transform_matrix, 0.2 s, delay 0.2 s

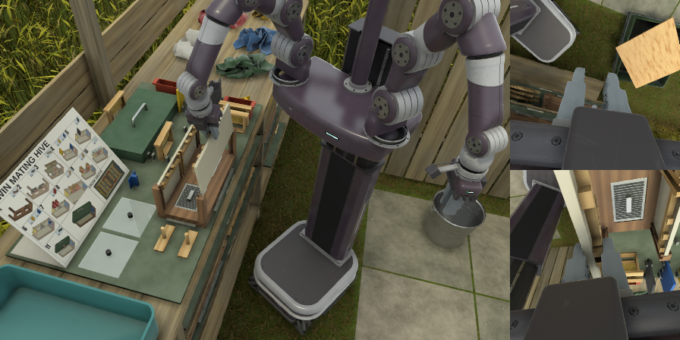R 365 -227 276, -28 -3 -96, 50 -86 -12, 19. L 139 438 334, -1 1 -100, 78 63 0, 24. Base. Camera 969 544 1151, -49 -47 -73, -71 70 3
right matrix: 0.819 0.501 -0.279 0.365 0.513 -0.858 -0.033 -0.227 -0.256 -0.116 -0.960 0.276; gripper: 0.019
left matrix: -0.629 0.778 -0.006 0.139 0.777 0.629 0.008 0.438 0.010 0.000 -1.000 0.334; gripper: 0.024
base: 0.000 0.000 0.000

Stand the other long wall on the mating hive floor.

right matrix: 0.820 0.501 -0.279 0.366 0.513 -0.858 -0.033 -0.229 -0.256 -0.116 -0.960 0.268; gripper: 0.000
